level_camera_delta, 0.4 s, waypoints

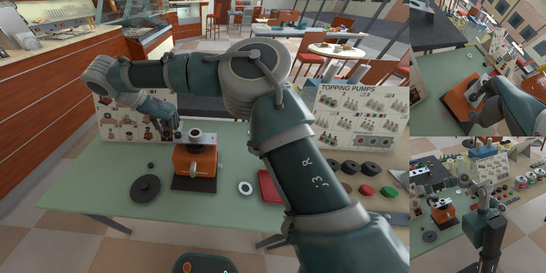R -129 327 356, 0 100 0, 97 0 23, 21, tips 15 22 125, 15 72 125, 6 43 74, -10 41 65, -21 38 59. Base. Head 6 46. Camera 556, 0 72 69, 100 0 0

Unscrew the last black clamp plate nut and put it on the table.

R529500504499535500501t500500500i500499500m500500500r500499500l500500500 B500500500
